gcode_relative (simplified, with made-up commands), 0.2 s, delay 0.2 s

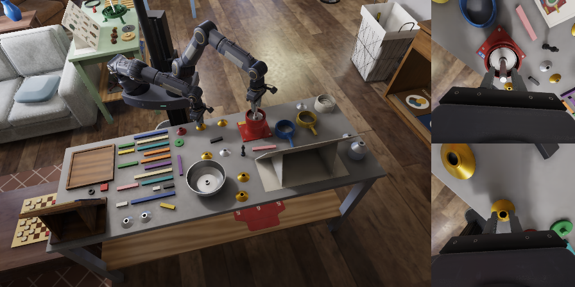R 311 325 29, 0 0 -100, 97 -26 0, 26. L 320 639 191, 1 0 -100, 87 -50 0, 36. Base. Camera 1309 656 1151, -60 -15 -78, -15 99 -8

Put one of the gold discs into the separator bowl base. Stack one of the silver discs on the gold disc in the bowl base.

T1 G91 G1 X1.4 Y-2.3 Z17.7 A0.0 B0.0 C0.0 S0.0
T2 G91 G1 X2.8 Y-1.8 Z19.3
